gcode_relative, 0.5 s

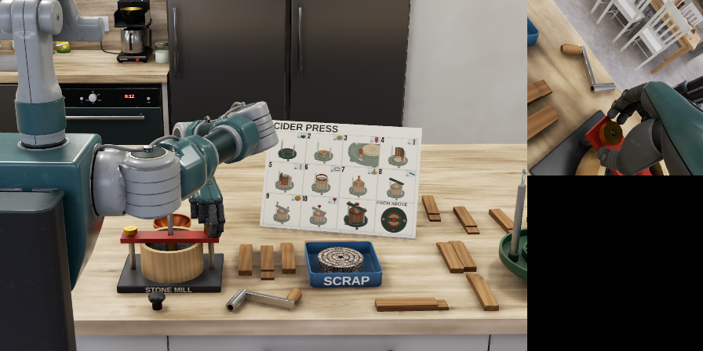R 541 -219 128, -1 2 -100, -92 -39 0, 39, tips 15 19 124, 24 74 125, 6 74 125, -10 40 66, -22 39 60. Base. Camera -1107 -382 879, 94 2 -35, 2 -100 0

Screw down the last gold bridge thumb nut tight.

G91 G1 X0.3 Y0.9 Z-0.4 A0.0 B0.1 C-19.1 S24.6
M100 (thumb) 0.2 4.1 0.3
M100 (index) -0.1 -6.8 0.0
M100 (middle) 0.0 -6.6 0.1
M100 (ring) 0.1 0.5 0.5
